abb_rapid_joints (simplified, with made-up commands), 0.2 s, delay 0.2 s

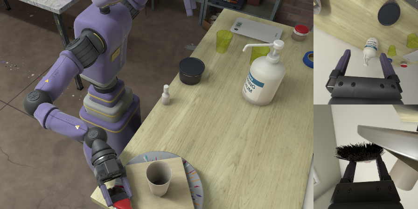R joints 133 95 -126 96 8 -40 70, 431 -534 123, 77 -62 -16, 58 78 -24, 45. L joints 151 15 -89 62 117 -102 68, 389 22 338, 38 -17 -91, -18 95 -26, 68. Torso joints 230. Camera 626 -724 801, -27 57 -77, 90 43 0
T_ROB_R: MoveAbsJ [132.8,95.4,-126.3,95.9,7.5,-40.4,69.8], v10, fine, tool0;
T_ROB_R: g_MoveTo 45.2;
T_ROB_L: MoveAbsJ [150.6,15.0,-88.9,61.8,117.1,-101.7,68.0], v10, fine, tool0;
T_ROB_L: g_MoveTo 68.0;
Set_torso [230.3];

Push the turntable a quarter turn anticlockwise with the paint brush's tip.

T_ROB_R: MoveAbsJ [132.1,94.7,-127.0,98.6,6.0,-46.7,73.0], v60, fine, tool0;
T_ROB_R: g_MoveTo 35.7;
T_ROB_L: MoveAbsJ [150.5,14.8,-88.9,61.5,117.0,-101.8,67.9], v10, fine, tool0;
